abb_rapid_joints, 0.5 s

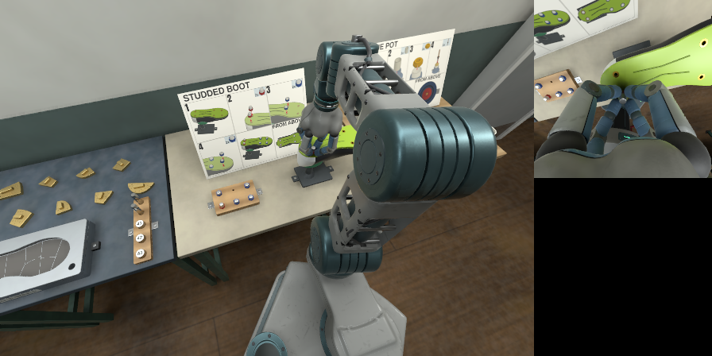R joints -41 13 -4 113 0 71 137, 448 251 989, 0 0 -100, -32 -95 0, 15, tips 0 -17 157, 17 0 158, 0 17 158, -17 0 157. Torso joints 535. Base. Head 25 57. Camera 3 193 1494, 49 23 -84, 43 -90 0
MoveAbsJ [-41.3,13.3,-4.3,113.5,-0.4,70.8,136.8], vmax, fine, tool0;
g_MoveTo 14.6;
Set_thumb [0.0,-16.8,157.5];
Set_index [16.7,0.0,157.5];
Set_middle [0.0,16.8,157.6];
Set_ring [-17.2,0.0,157.0];
Set_torso [535.4];
Set_base [0.0,0.0,0.0];
Set_head [25.3,57.5];

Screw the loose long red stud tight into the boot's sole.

MoveAbsJ [-47.2,21.7,-3.0,112.2,0.7,70.9,172.2], vmax, fine, tool0;
g_MoveTo 18.6;
Set_thumb [0.0,-19.8,157.5];
Set_index [19.8,0.0,157.5];
Set_middle [0.0,19.9,157.6];
Set_ring [-19.3,0.0,157.1];
